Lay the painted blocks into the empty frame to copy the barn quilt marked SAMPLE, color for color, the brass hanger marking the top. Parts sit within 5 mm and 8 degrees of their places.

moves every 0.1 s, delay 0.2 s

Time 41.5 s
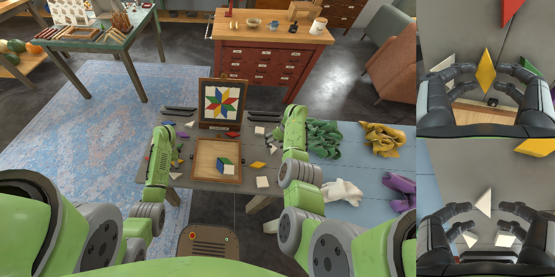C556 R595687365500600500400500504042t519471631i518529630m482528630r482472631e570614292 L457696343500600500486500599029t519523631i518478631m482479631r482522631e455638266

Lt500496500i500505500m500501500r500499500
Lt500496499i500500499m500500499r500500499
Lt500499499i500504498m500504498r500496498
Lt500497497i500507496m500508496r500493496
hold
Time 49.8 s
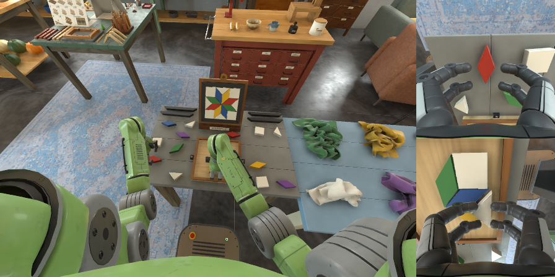C556 R513688328500600500491500400019t519481630i518516630m482516630r482484631e545623257 L426688348500600500513500599046t519531631i518469631m482469630r482531631e447635274

hold
hold
R502500499 L501499499
L502499499
hold
hold
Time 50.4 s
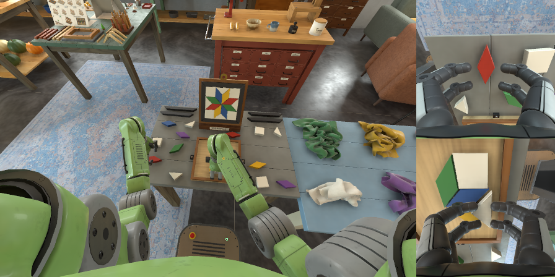C556 R513688328500600500492500400019t519481630i518516630m482516630r482484631e545623257 L426688348500600500513500599046t519531631i518469631m482469630r482531631e447635274

hold
R501503499 L500506499501501500500t500497500i500505500m500505500r500495500
R500507499 L500513499
R500509500 L500517499t500494500i500505500m500505500r500495500
R500508500 L501517500i500505500m500505500r500495500
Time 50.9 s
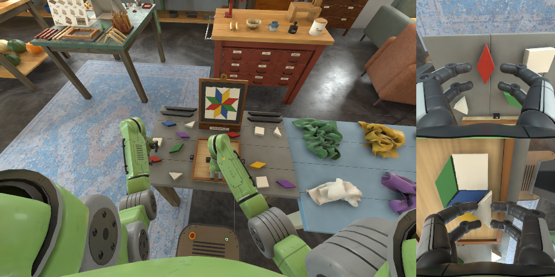C556 R513689328500600500492500400019t519481630i518516630m482516630r482484631e545623257 L426690348500600500514500599042t519529631i518471631m482471630r482529631e447636274

R501507501 L501514499i500505500m500505500r500495500
R501504501 L500508499t500498500i500505500m500505500r500495500
R501502501 L501503499t500498500i500505500m500505500r500495500
R501501500 Lt500497500i500505500m500505500r500495500
Lt500496500i500505500m500505500r500495500
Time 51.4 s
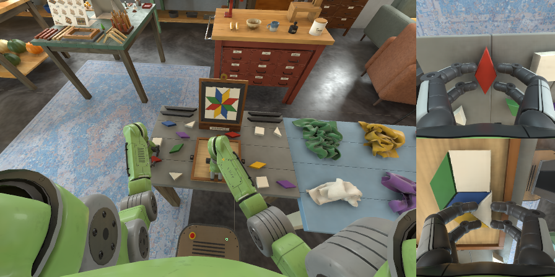C556 R513693328500600500492500400019t519481630i518516630m482516630r482484631e545624258 L426697348500600500514500599029t519524631i518479631m482479630r482522630e448637273

R500500500 Lt500496500i500502500m500502500r500499500
Lt500496500i500500499m500499500r500500499
Lt500500499i500503499m500502499r500497499
Lt500498498i500507497m500506497r500494497
Li500508496m500508496r500493497
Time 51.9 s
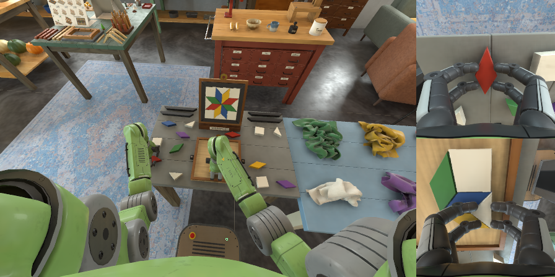C556 R513694329500600500492500400019t519481630i518516630m482516630r482484631e545624259 L426697348500600500514500599023t519520631i518481631m482481631r482520631e448637274

Rt500503498i500494497m500493496r500507496 L500498499t500497498r500492497
Rt500501499i500498499m500498499r500503499 L500491499m500507497
R501499499t500499500i500501500m500501500r500499500 L502482499i500507497m500507497
R501495499t500498500i500502500m500502500 L508478499500499500500r500491496
R502492499t500497500i500503500m500503500r500497500 L518480499500498500500t499496498i500508497m500508497
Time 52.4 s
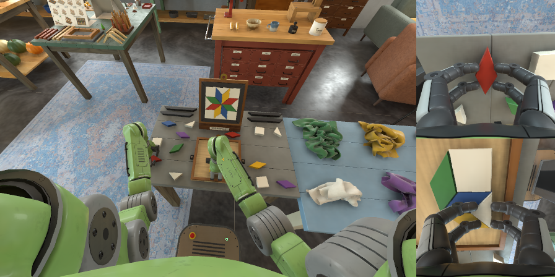C556 R513694329500600500492500400019t519481630i518516630m482516630r482484631e545624259 L426695348500600500514500599023t519521631i518482631m482482631r482520631e448637273

R508490500500499500500t500496500i500506500m500506500r500493500 L535485498499495500500t499495497m500509496r500490495
R516490502500498500500t500491500i500510500m500511500r500489500 L550489498499492500500i500509496r500489495
R530491505500496500500t500490501i500512500m500512500r500488500 L557495497500490500500
R544494507500495500500t500493501 L558497498500490500500
R551496508500495500500t500498501 L558499497500491500500
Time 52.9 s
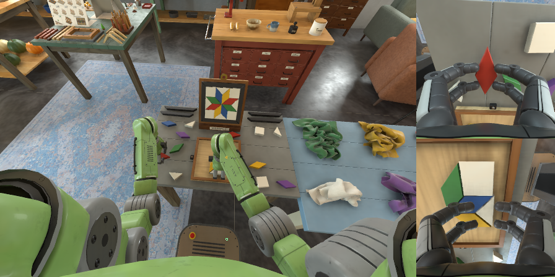C556 R517689330500600500494500400035t519473630i518524630m482524631r482476631e546623258 L442687348500600500505500600023t518521631i518482631m482481631r482520631e451636272

R551498508500495500500 L558499497500491499500
R550499509500495499500t500501499 L558500497500490499500
R550500509500495499500 L557500498500490499500
R550500509500495499500 L557501498500491499500
R549500508500495499500 L556501498500491499500
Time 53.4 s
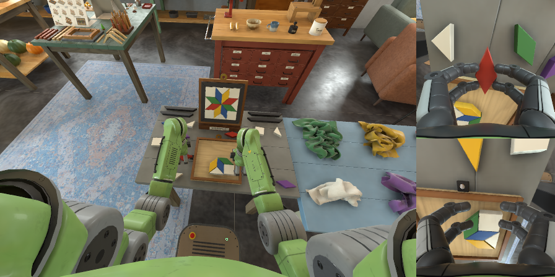C556 R543688335499600500503500400046t519469631i518531630m482531631r482469631e551622258 L472687347499600500488500599023t518521630i518482631m482481631r482520631e458637271

R546500507501495499500 L552502498500491499500
R540500506501496499500 L546502498500492499500
R528499504500497499500 L532501498500495499500
R517498503e504496507 L519500498500497499500
R507499501e502496504 L508499499
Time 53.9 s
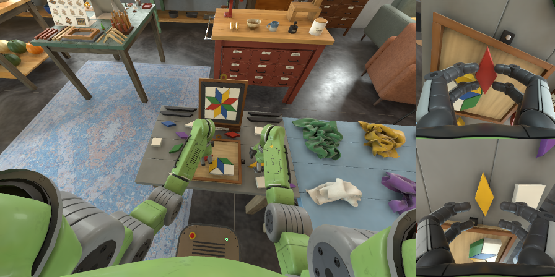C556 R566689339499600500511500401046t519469630i518531630m482531631r482469631e555621262 L499689346499600500473500596023t518521630i518482631m482481631r482520631e466637276

R502499500
L499499499
hold
hold
hold
